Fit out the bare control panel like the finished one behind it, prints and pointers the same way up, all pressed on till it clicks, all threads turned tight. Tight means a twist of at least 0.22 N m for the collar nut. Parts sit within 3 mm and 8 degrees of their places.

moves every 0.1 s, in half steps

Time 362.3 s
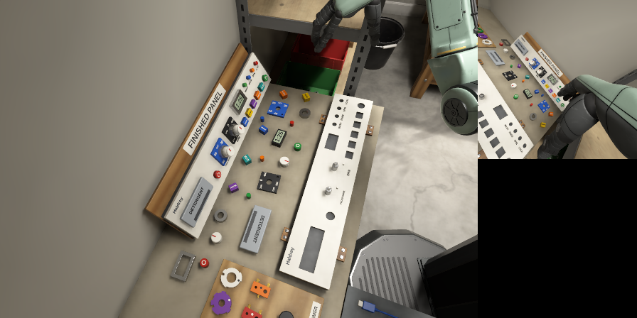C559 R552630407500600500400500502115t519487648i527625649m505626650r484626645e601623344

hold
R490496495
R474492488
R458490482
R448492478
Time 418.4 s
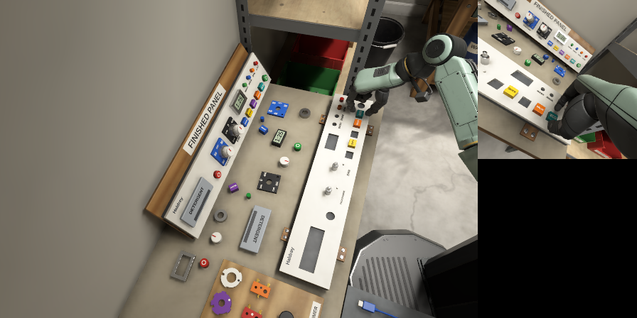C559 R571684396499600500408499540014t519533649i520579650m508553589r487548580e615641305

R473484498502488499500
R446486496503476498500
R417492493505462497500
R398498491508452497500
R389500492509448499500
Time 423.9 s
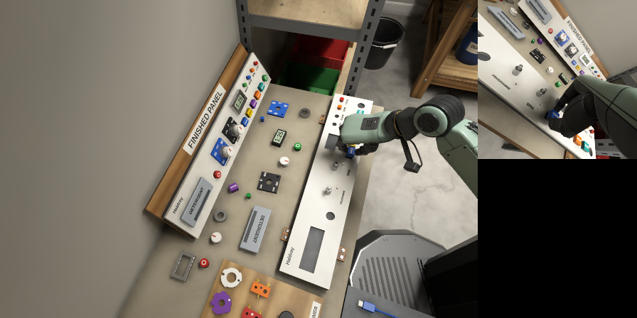C559 R557683360507598519407500538006t519539648i521573650m508554576r487552567e627642270

R498506501502500499500t501504499i501496499m500500501r500500501
Ri501495499m500499503r500499502
Rr500499503
Rm500499503
hold
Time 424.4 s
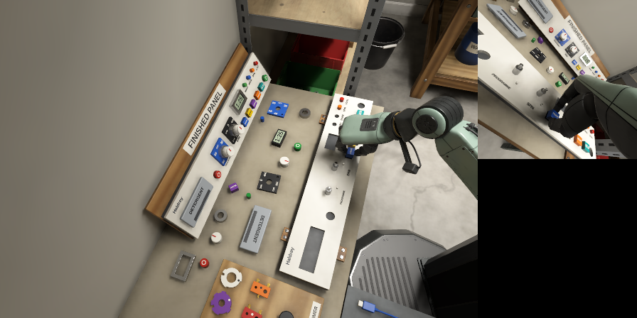C559 R557684360508598520407500538006t520538648i521573651m508553579r487551570e627642270

R502502499501500502500
R502502499500502504500
R502502499
R500504500501500502500m500500501r500499501
R500506500
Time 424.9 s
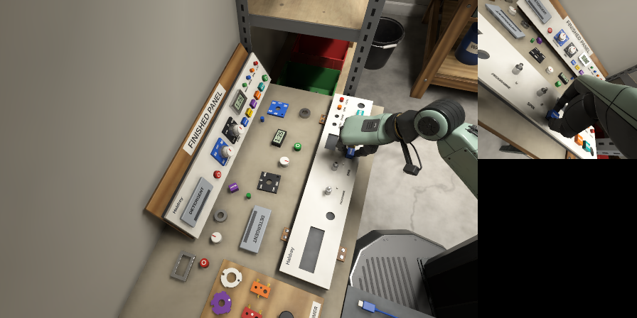C559 R557684360506598520408497538006t520538648i521573651m508553580r487550571e628641269

R500506500
R500506500
R500506500
hold
R500502500
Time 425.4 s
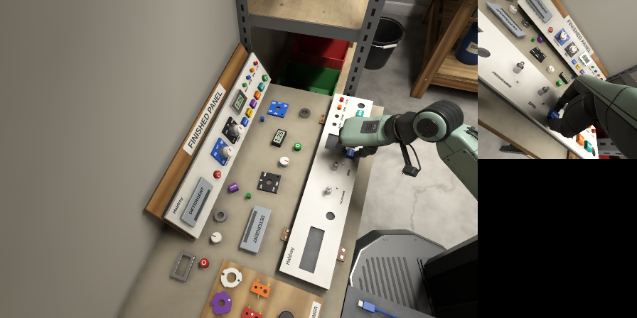C559 R557686360506598520408497538006t520538648i521573651m508553580r487550571e628641269

hold
Rt501505499
Rt501504499
Rt500502500i500498500
Rt500499500i500501500
hold
Rt500499500i500501500
Rt500498500i500501500
Rt500496500i499503500
Rt500495500i499505500
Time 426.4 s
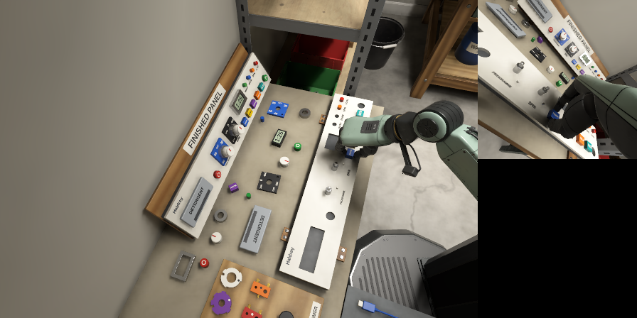C559 R557686360506598520408497538008t519537648i521575651m508553581r487550571e628641269

Rt500495500i499506500
Rt501495500i500505500
hold
hold
R500500500i499500500m500500509r500499508
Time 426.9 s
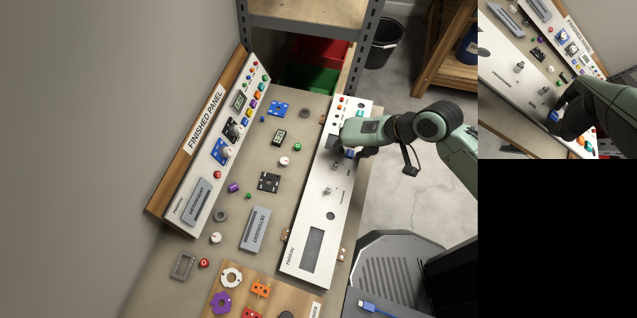C559 R557686360506598520408497538016t520532648i521581651m508553581r487550571e628641269

R500498500t500500501i500497499
R500496500t500504500i500493499m500500506r500499505
R500492500t500509499i501490498m500500497r500501497
R499486498r500500496
R491472496t500498501i500503501m499500502r500500502
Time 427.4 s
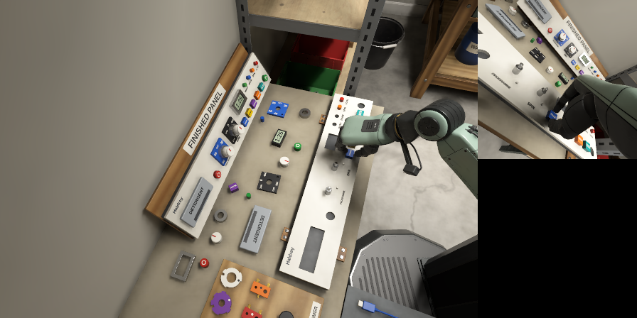C559 R557684360506598520408497538005t520538648i521572649m508553585r487549576e628641269

R477458493497498499500t500497501m499500503
R444460483494494499500i499505501
R412472473493490500500m500500501
R395484465489488502500
R388494462489488502500m500500501
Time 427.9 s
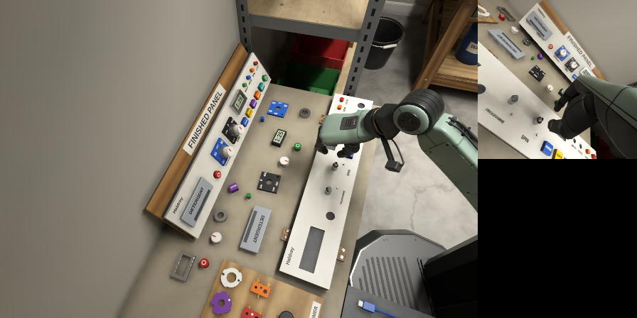C559 R539675354505599516405499532011t520535649i521577650m508552589r487549579e623643280

R387498463489488502500
R387500463490488504500
R387500463490488504500
R387500463489488505500
R385504464489488505500
